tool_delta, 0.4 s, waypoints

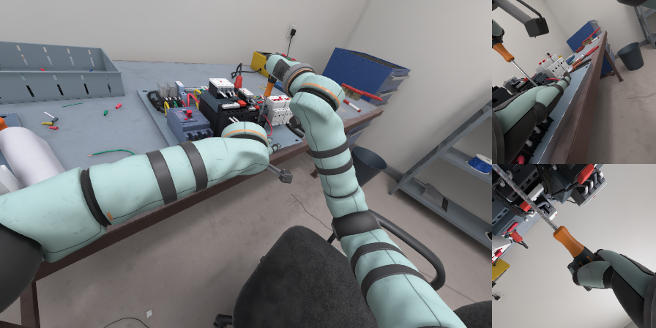R 119 89 509, 34 -5 94, -93 -16 33, 0, tips 31 65 77, 15 33 53, 5 34 54. L 115 311 359, 25 94 23, -21 28 -94, 25, tips 47 -87 63, 22 -121 81, 3 -129 86. Base. Head -28 15. Camera 318, 16 65 74, 97 -24 0

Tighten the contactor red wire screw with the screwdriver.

R499475490558490497500t498504496i501505494m501504495 L500500500500500500500t501500500i500500500m500500500 B500500500 E500501
